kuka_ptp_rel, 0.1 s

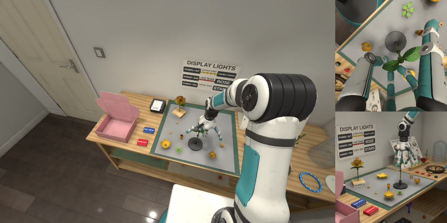R joints -11 31 111 0 37 11, 546 93 193, 0 0 -100, 100 -1 0, 30, tips 0 -23 146, 103 -33 137, 13 19 147, -14 18 147, -102 -33 138. Torso joints 793. Base. Camera 18 206 937, 64 16 -75, 24 -97 0

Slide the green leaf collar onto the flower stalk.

PTP_REL {A1 0.01, A2 1.08, A3 -0.15, A4 0.01, A5 -0.94, A6 -0.02}
GRIP(15.1)
